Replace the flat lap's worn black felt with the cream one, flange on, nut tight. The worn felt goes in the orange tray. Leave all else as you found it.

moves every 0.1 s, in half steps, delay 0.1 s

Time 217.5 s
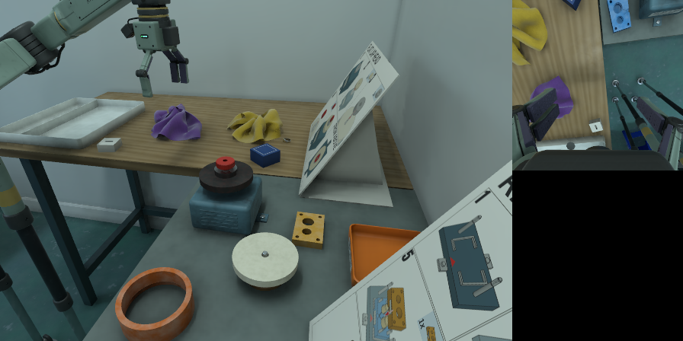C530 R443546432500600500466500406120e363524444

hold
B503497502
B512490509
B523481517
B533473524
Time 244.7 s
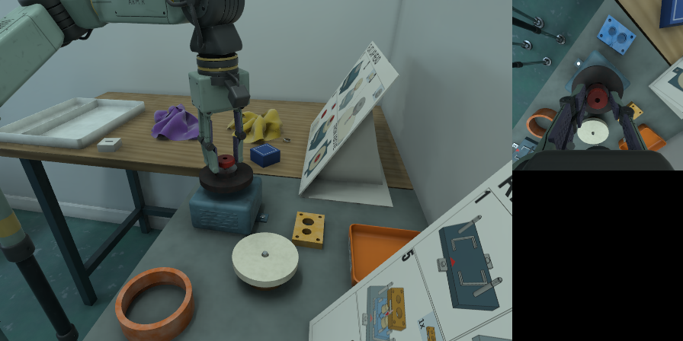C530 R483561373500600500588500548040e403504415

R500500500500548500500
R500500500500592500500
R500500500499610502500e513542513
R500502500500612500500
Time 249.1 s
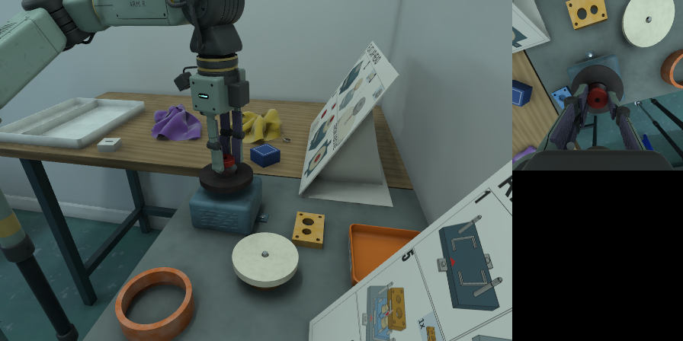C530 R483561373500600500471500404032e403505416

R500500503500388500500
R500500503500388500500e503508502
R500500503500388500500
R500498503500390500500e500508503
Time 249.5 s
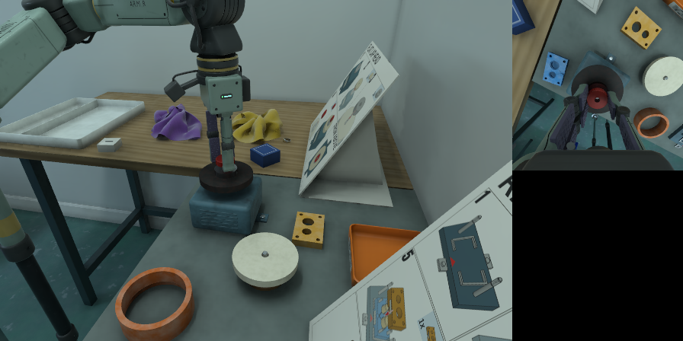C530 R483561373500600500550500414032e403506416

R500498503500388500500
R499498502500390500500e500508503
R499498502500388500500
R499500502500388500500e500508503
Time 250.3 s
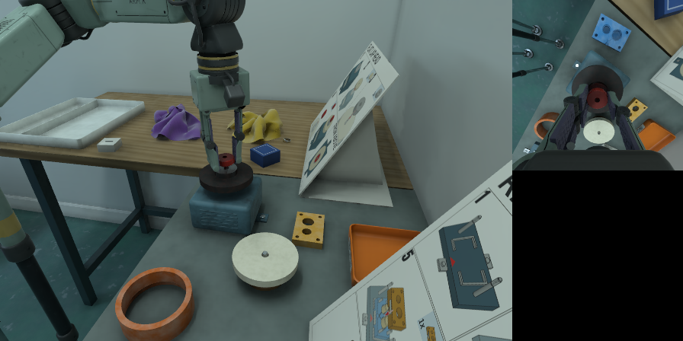C530 R483560373500600500589500546032e403503415

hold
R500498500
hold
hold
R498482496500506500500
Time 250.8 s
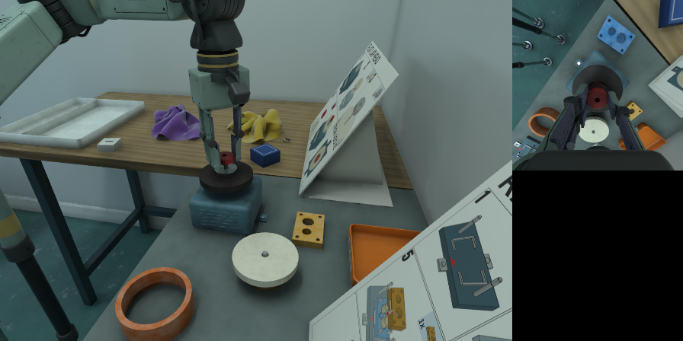C530 R483560373500600500588500547032e403503415

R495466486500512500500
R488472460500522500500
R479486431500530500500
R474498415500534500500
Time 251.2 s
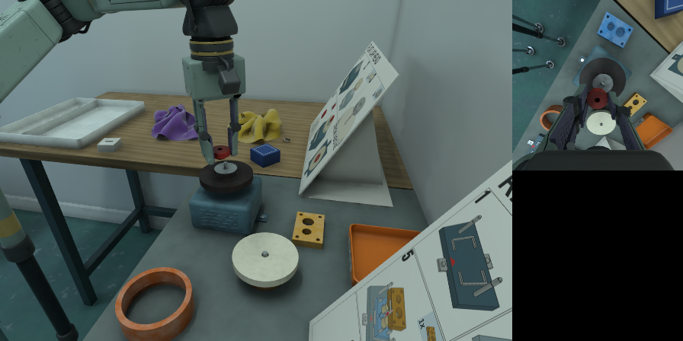C530 R480555365500600500594500534033e404501414

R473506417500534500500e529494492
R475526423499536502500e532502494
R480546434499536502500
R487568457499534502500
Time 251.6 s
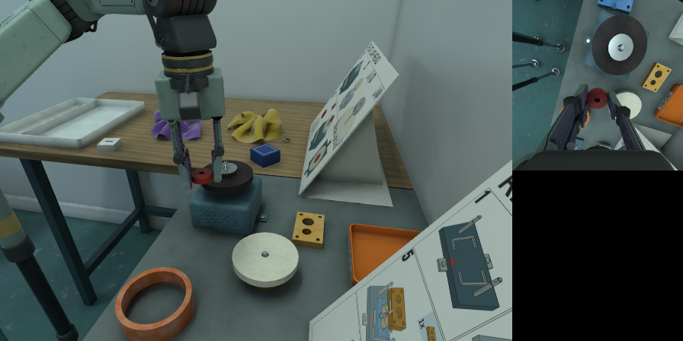C530 R475560349500600501600500508032e412502413

R495580481497534500500
R496584495498534499500
R498580499500532500500e513544513
R500566500500526500500e510530507
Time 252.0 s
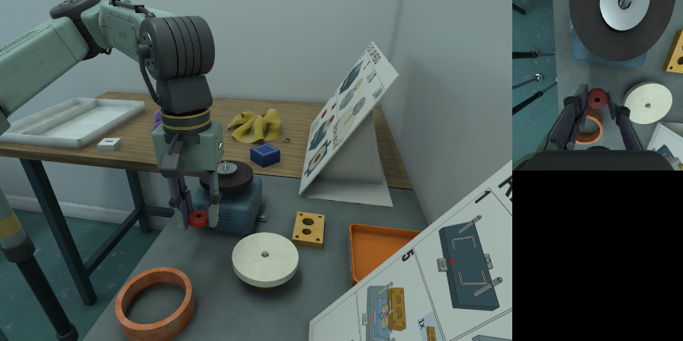C530 R474577346500600500599500483032e416512415

R500546500500518500500
R500522500
hold
hold
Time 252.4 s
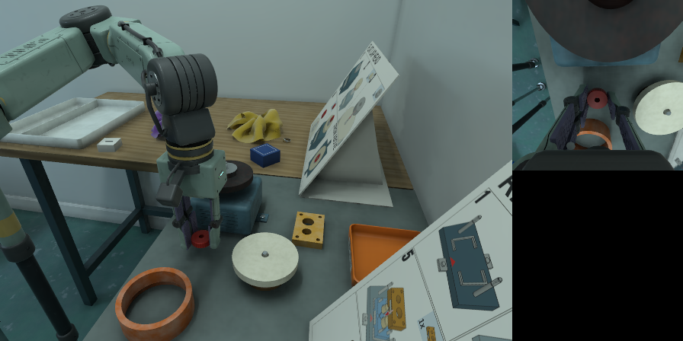C530 R474583346500600500597500476032e417515416

hold
hold
R500500503
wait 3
R498512499
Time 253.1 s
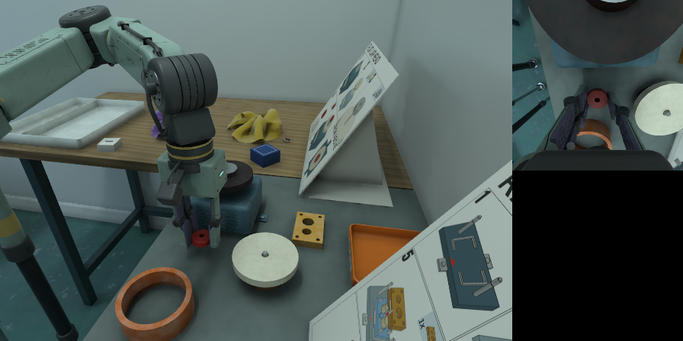C530 R474583346500600500597500476032e417515416

R498524499
R500526497
R501520498
R500512500
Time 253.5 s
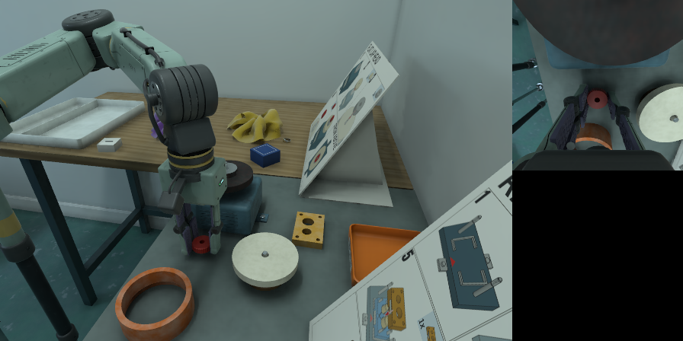C530 R474588346499600500597501476032e418517416

R500508500501502498512
hold
R500500500500500500500
hold
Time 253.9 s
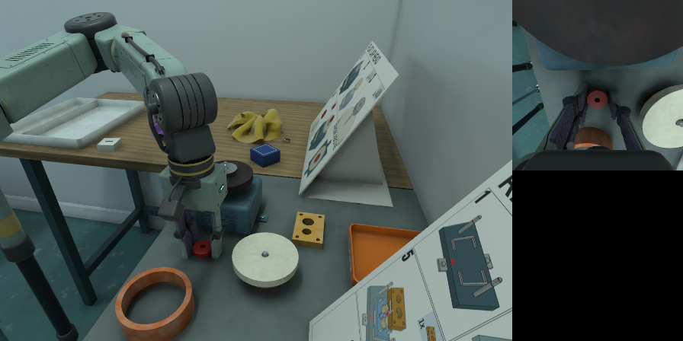C530 R474589346500600501597500475041e418518416

R500500500
hold
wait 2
R500480500500502500500
R500456500500506500510
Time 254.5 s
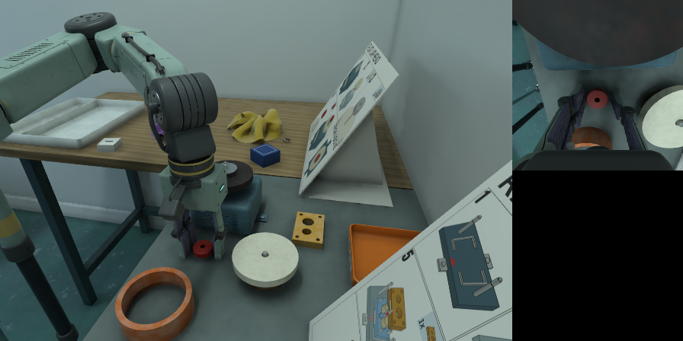C530 R474589346500600500597500475044e418517416

R500432500500518500500
R499420502500530500500e488472496
R502412504500534500500e488470496
R503412510500536500500e491478496
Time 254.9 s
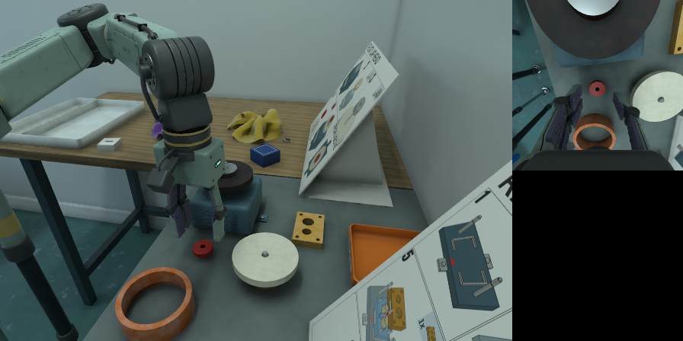C530 R474574346500600500592500460054e415512415

R509420527499538502500e487490500
R515436549499536502500
R522458570502536501500
R527480581502536501500
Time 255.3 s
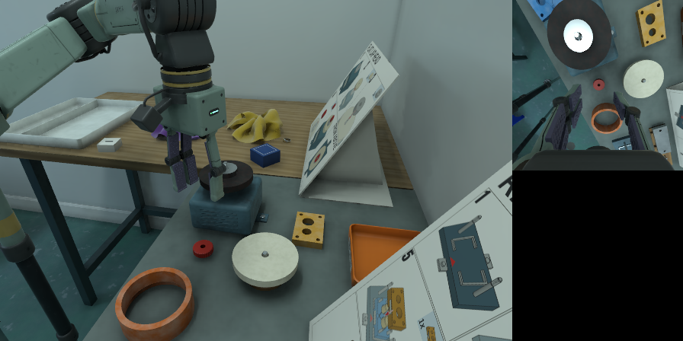C530 R476558354500600499578499437054e412512416

R529496585500536500500e474510508
R527506583500534500500e466492505
R516524558503528500500e478504506
R510542533503520500500e491524508
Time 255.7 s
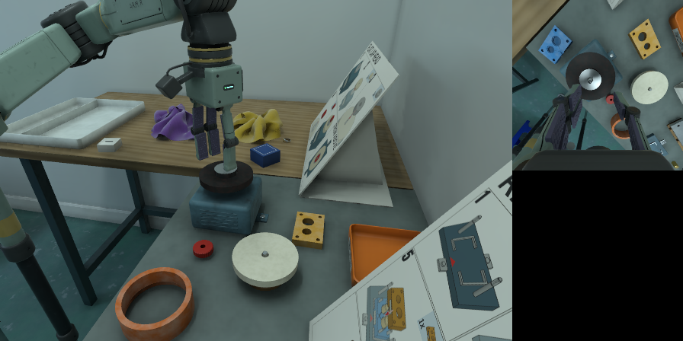C530 R482558371500600499560499420054e406514418

R506542512e501524506
R502530504e496514505
R500514500
hold
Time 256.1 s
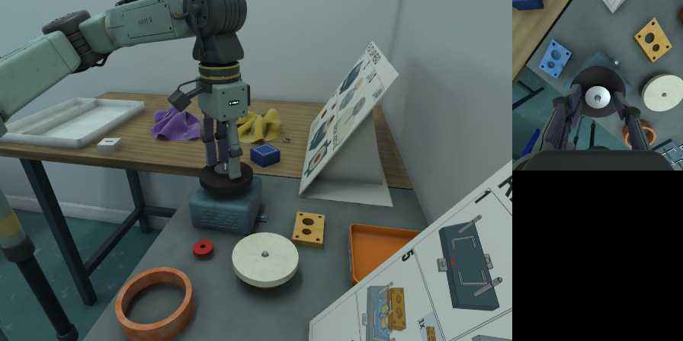C530 R483565373500600500554500416054e406518419

R500500500
R500500500500500500477
hold
hold
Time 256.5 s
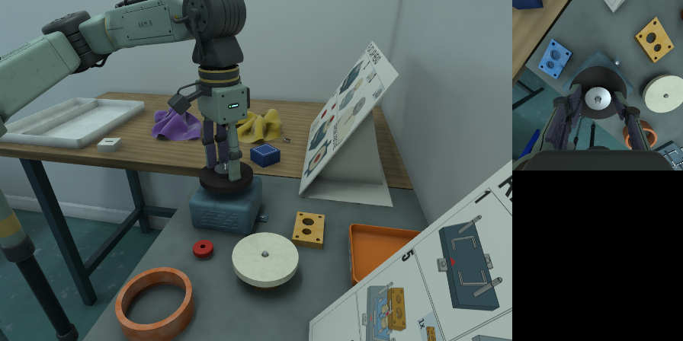C530 R483565373500600500555500416048e406518419

hold
hold
hold
hold
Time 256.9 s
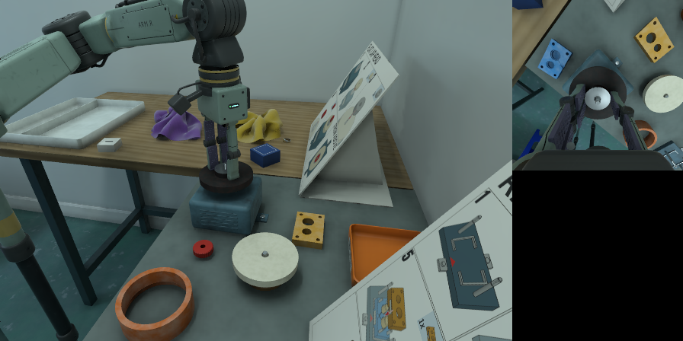C530 R483565373500600500555500416040e406518419

hold
hold
hold
R500482500
R500464503500502500500
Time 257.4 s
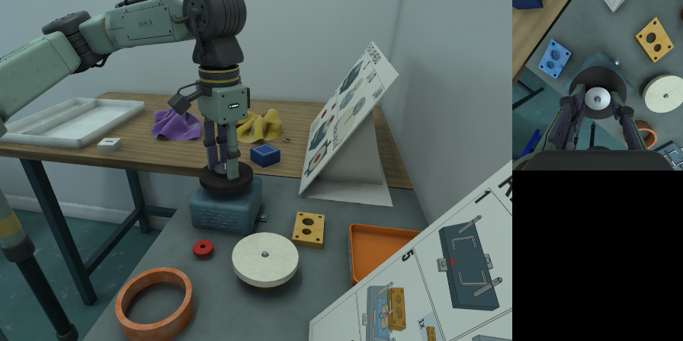C530 R483565373500600500555500416040e406517419

R507452510500508500500
R517450523500516500500
R538468546500524500500e509476492
R553488566500532500500e513474490
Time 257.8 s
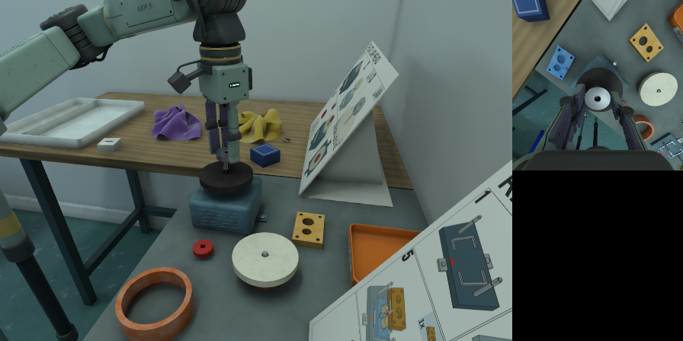C530 R486555377500600500547500412040e408513418

R559500575500534500500e522494494
R559504578501534498500e530512497
R554522571501534498500e531522499
R548542562501534498500e527530501
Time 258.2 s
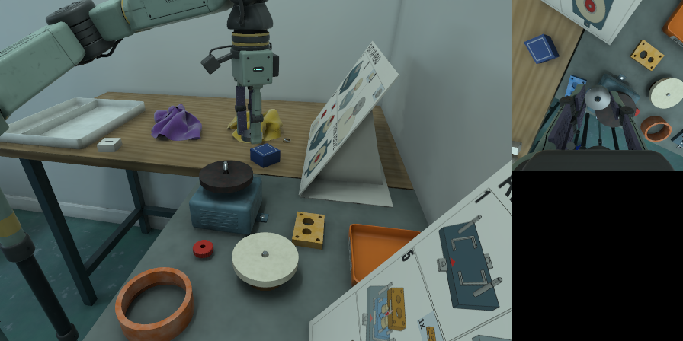C530 R498555393500600499524499403040e414515416

R533568543501534498500e516540505
R519586522501534498500e507546508
R507592508504532498500
R502586501501530498500
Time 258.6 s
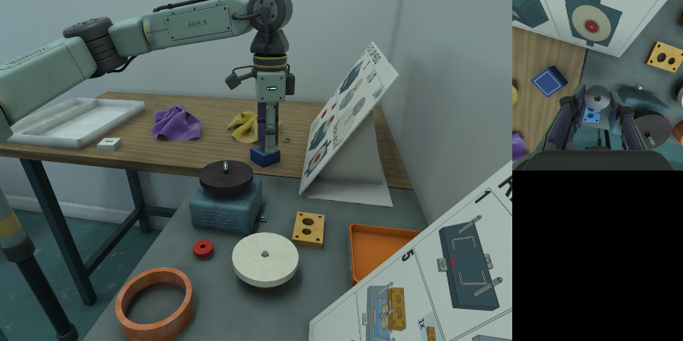C530 R504571400500600499499499400040e416524418

R498568499500524500500
R498546499500516500500
R500522500
R500506500500502500500
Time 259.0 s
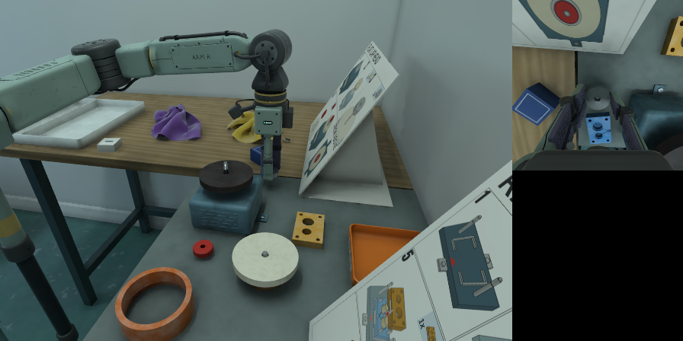C530 R504584400500600500484500401040e416531419

hold
hold
R500512500
R500524500e500504500
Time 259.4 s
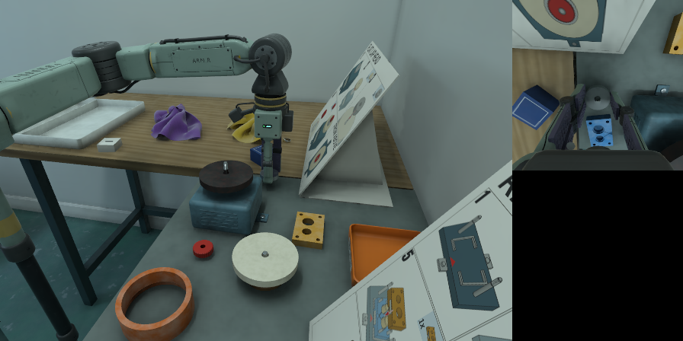C530 R504585400500600500483500401040e416531419

R500526500
R500520500
R500512500
R500508500500500500512
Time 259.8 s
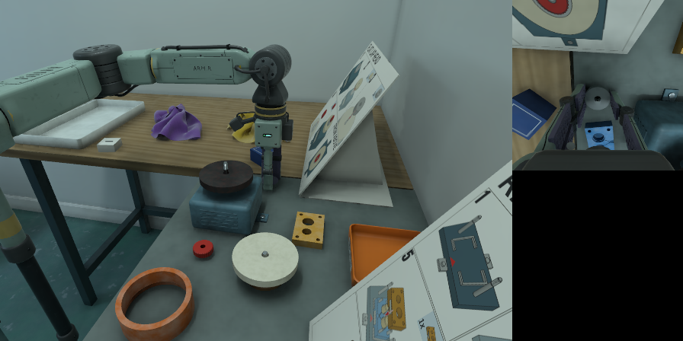C530 R504590400500600500483500401040e416533419

hold
hold
hold
hold
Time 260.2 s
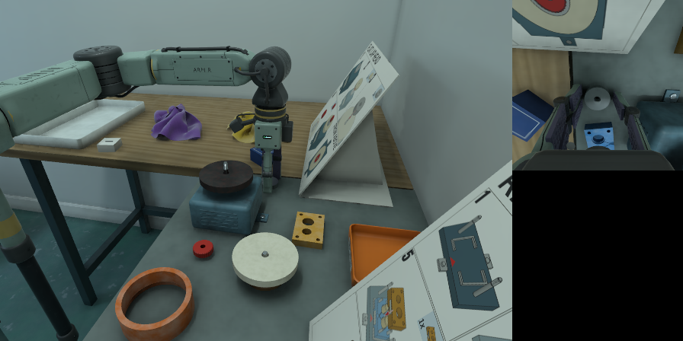C530 R504590400500600500483500401052e416533419

hold
R500480500
R500454500500502500500
R500422500500508500500
R498404499500516500540e505450494
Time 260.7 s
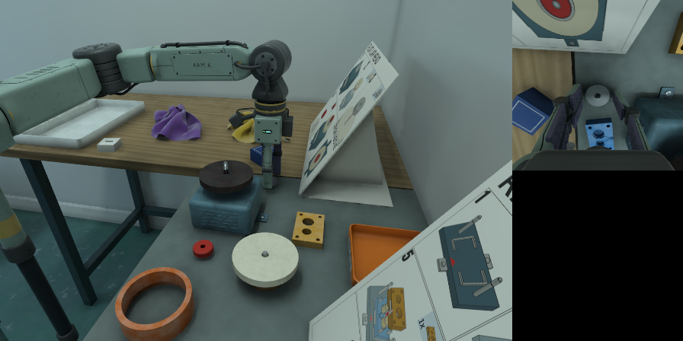C530 R504583400500600500482500402052e416529418

R495396494500524500540e503446492
R486400482500530500540e496444492
R467422457500534500540e479436491
R450448434500534500540e468448496
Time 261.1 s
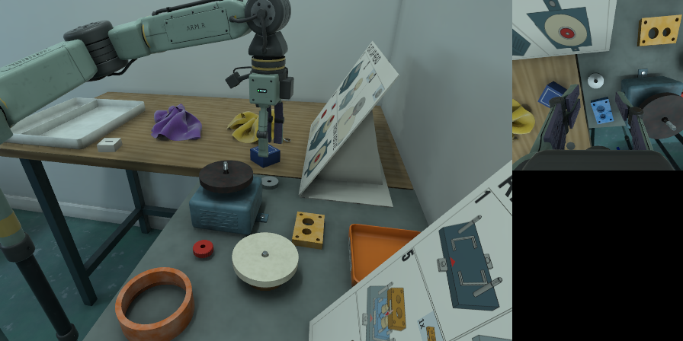C530 R502562397500600500464500407068e414516417

R438474420500534500540e466476502
R434494415499534502532e468494506
R436516419499534502500e475506506
R445530430499530502500e481516508
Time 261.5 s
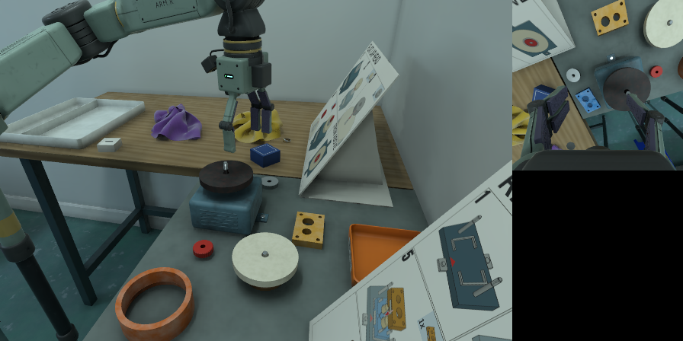C530 R489557381501600501442501419103e407513418

R467550457499518502500e494528508
R488562483e498534509
R498554499e501528506
R500534500497500500500e496518505
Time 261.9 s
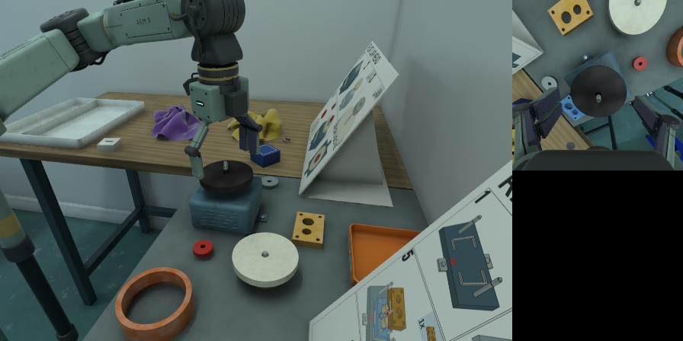C530 R483568373500600501433501426113e406519419

hold
R500504500
hold
R500500500500500500479
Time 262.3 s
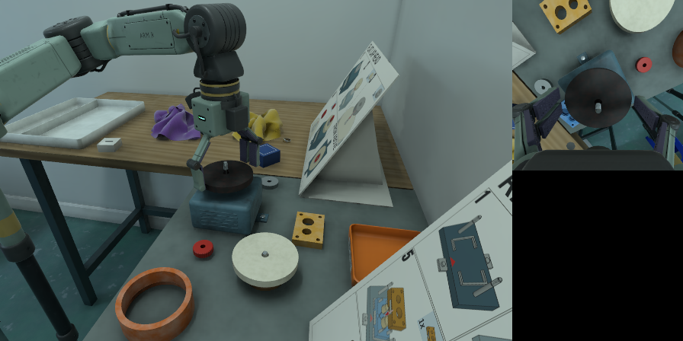C530 R483571373500600500433500426113e406520420

hold
R500500500
hold
hold
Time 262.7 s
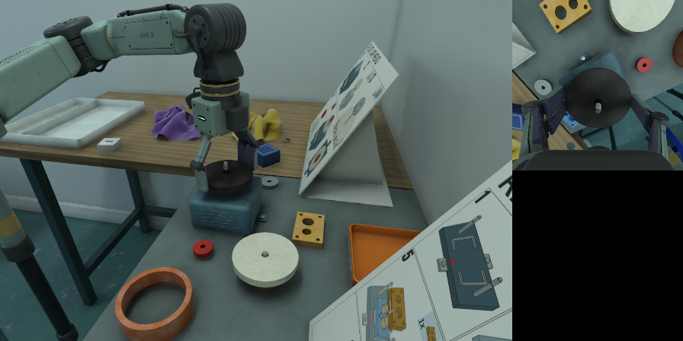C530 R483571373500600500433500426098e406520419

hold
hold
hold
hold
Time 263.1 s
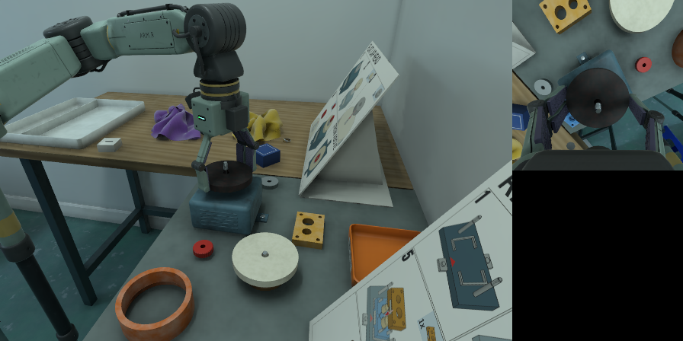C530 R483570373500600500433500426094e406520419

hold
R500482500
R500462500
R503444500
R510440497500502500500
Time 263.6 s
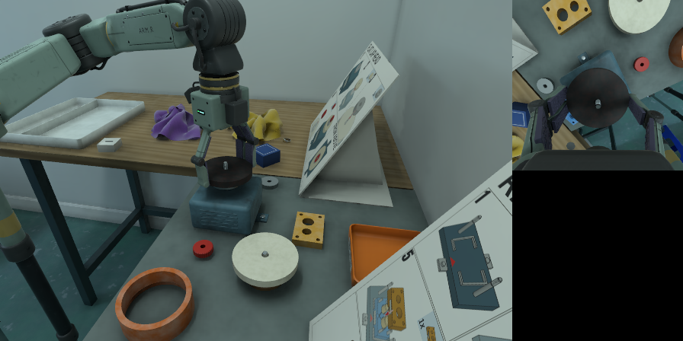C530 R483565373500600500433500426093e406517419

R539456479500504500500e543468483
R569474462502504501500e578472474
R586490453502506501500e595482467
R590496451500506500500e596492463
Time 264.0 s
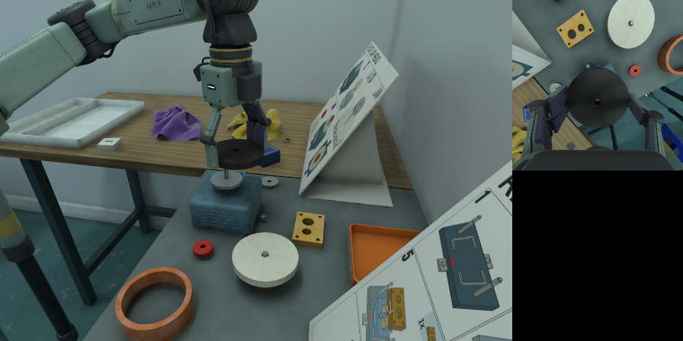C530 R493557368500600500431500428093e420512414

R593500450498506499500e593494458
R592502449500504497500
R592500449501504498500
R590500451501506498500e585500441
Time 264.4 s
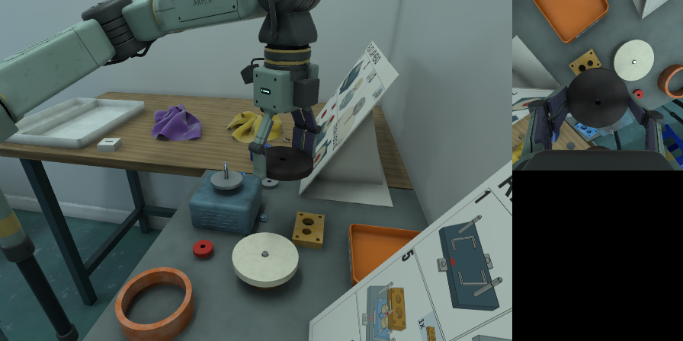C530 R513557357499600500428499430093e441511403

R593500450500506497500e578500437
R593502450500506497500e579502429
R593504450501506498500e573504425
R590510451500506497500
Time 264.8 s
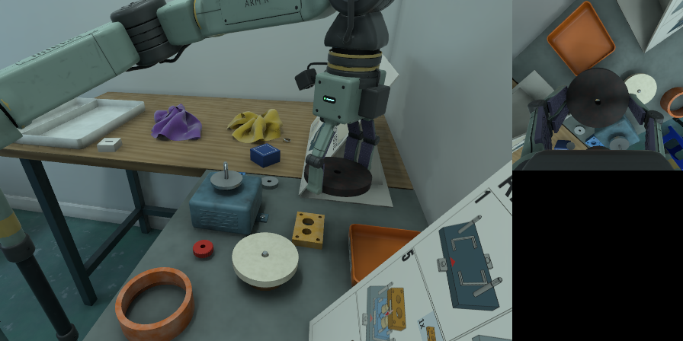C530 R532557346499600500425499434093e458512388

R578532457500504497500
R564558466501504498500
R540582480502506497500e527540475
R516590492501506496500e506540505
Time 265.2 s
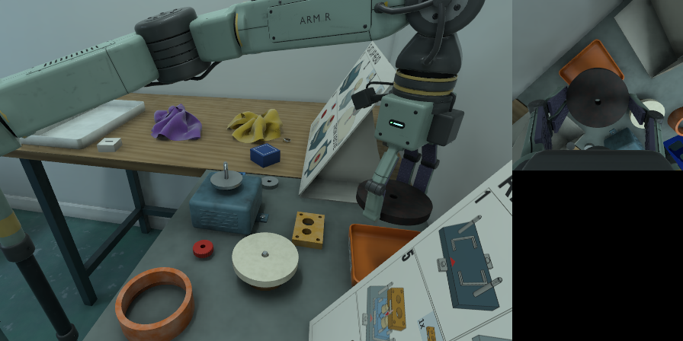C530 R548565337498600500423499437093e468518376

R504576501500504497500e500536513
R500550503e500524510
R499526502
hold
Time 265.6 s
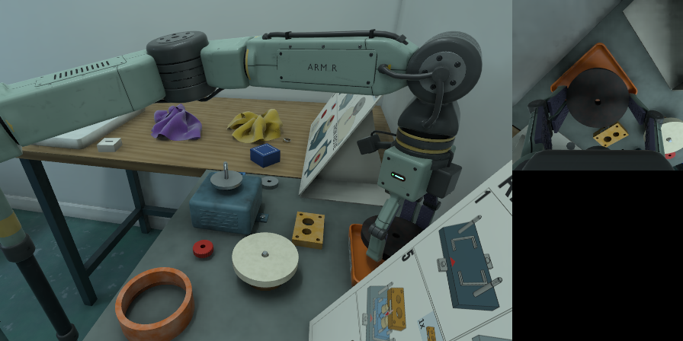C530 R549579337500600500421500439093e468524378

hold
hold
R502514501
R503530502
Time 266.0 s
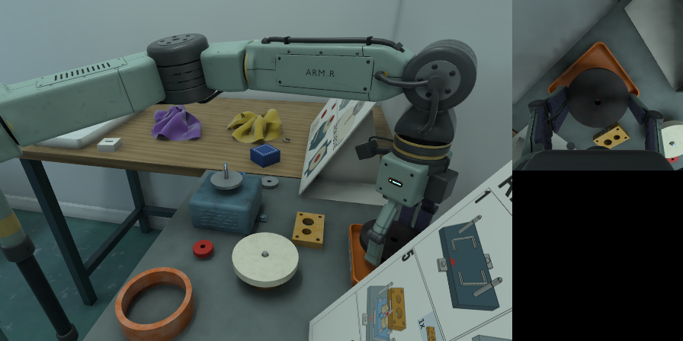C530 R549581337500600500421500439093e468524378

R503542502
R503540500
R500534500
R500522500
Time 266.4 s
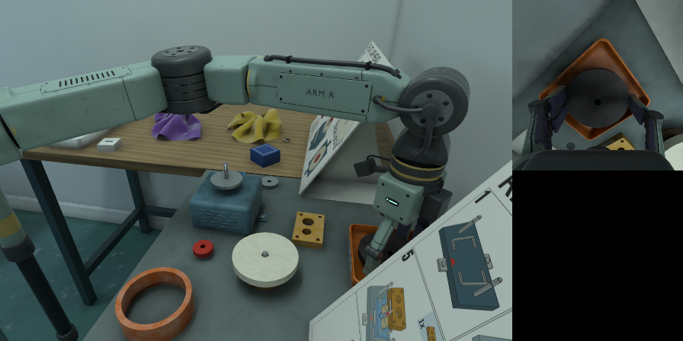C530 R549589338500600500421500439093e469529378

R500514500
R500506500500500500511
R500502500
hold
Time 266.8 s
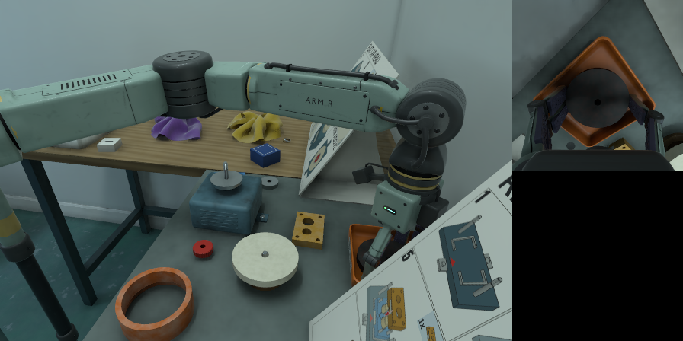C530 R549591338500600500421500439099e469530378

hold
hold
hold
R500478500e498482499
R498454499e496470499
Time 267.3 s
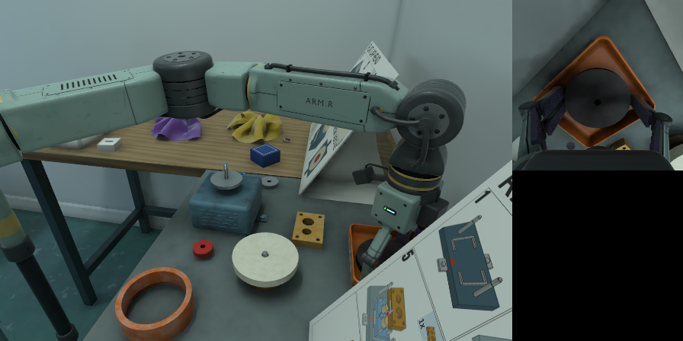C530 R549591338500600500421500439105e469529378

R490426500e493462502
R476416499500500500509e486458512
R447430497e468460536
R417454497e452468556
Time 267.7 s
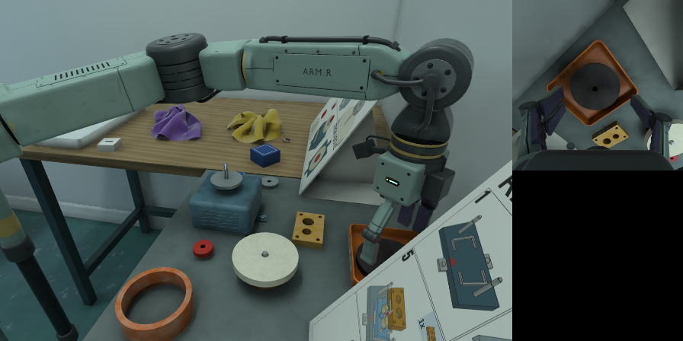C530 R546575337500600500421500439106e465520382

R400478496e447480563
R395494493e444486560
R395502493
R392502493
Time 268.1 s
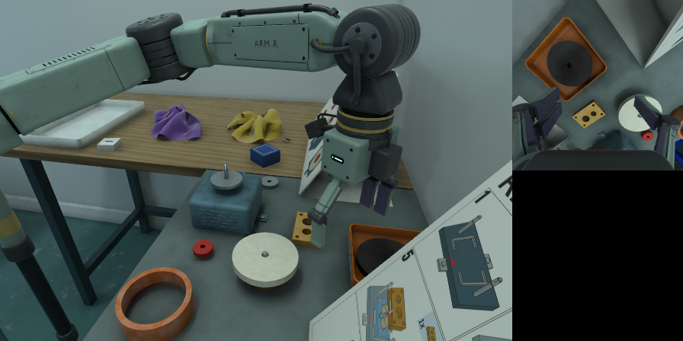C530 R524571336501600501421501439114e453517395

R394502494e446498547
R404504494e451494538
R428512495e465498526
R460520497
